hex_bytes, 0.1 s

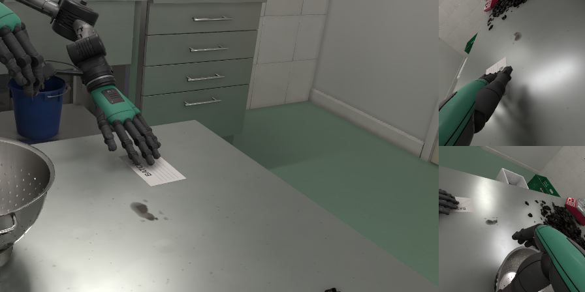R -288 299 801, 0 100 0, 99 0 -17, 96, tips 15 -12 123, 21 106 124, 4 106 125, -13 107 122, -28 104 102. L -151 526 1037, 8 99 -8, -71 11 70, 28, tips 55 -104 75, 26 -141 100, 4 -153 102, -18 -144 98, -40 -121 88. Camera 510, 5 42 91, 99 -12 0

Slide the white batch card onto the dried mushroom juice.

8008008008008008000008008008008008008008008008008008008008008008007FF802818800800800B4A800800800800800800800800800800800800800800800
